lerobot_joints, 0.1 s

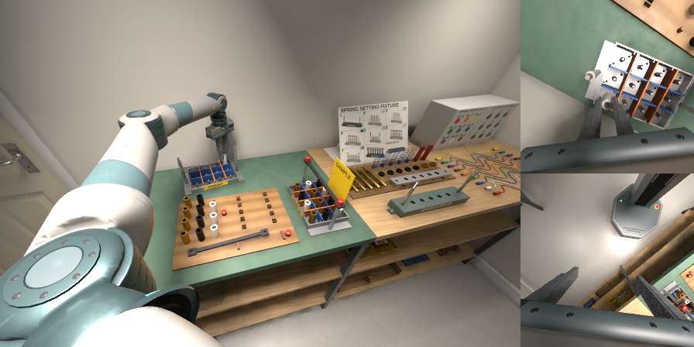R joints 123 56 -95 124 -62 98 -111, 444 -274 329, 0 0 -100, 0 100 0, 128. L joints 86 60 -90 53 -90 86 -98, 644 669 81, 0 0 -100, -100 1 0, 23. Torso joints 727. Base. Head 37 39. Camera 124 53 603, 62 47 -63, 60 -80 0
{"right_j1.pos": 123.3, "right_j2.pos": 55.8, "right_j3.pos": -95.1, "right_j4.pos": 123.9, "right_j5.pos": -61.9, "right_j6.pos": 98.0, "right_j7.pos": -110.7, "right_grip.pos": 100, "left_j1.pos": 85.9, "left_j2.pos": 60.2, "left_j3.pos": -89.7, "left_j4.pos": 53.3, "left_j5.pos": -89.8, "left_j6.pos": 86.1, "left_j7.pos": -97.7, "left_grip.pos": 18, "t1.pos": 726.8, "forward.pos": 0.0, "left.pos": 0.0, "turn_left.pos": 0.0, "pan.pos": 36.9, "tilt.pos": 38.9}

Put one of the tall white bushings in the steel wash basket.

{"right_j1.pos": 123.3, "right_j2.pos": 55.8, "right_j3.pos": -95.1, "right_j4.pos": 123.9, "right_j5.pos": -61.9, "right_j6.pos": 98.0, "right_j7.pos": -110.6, "right_grip.pos": 100, "left_j1.pos": 84.1, "left_j2.pos": 60.0, "left_j3.pos": -89.7, "left_j4.pos": 53.0, "left_j5.pos": -89.5, "left_j6.pos": 84.3, "left_j7.pos": -97.8, "left_grip.pos": 10, "t1.pos": 726.8, "forward.pos": 0.0, "left.pos": 0.0, "turn_left.pos": 0.0, "pan.pos": 36.9, "tilt.pos": 38.9}
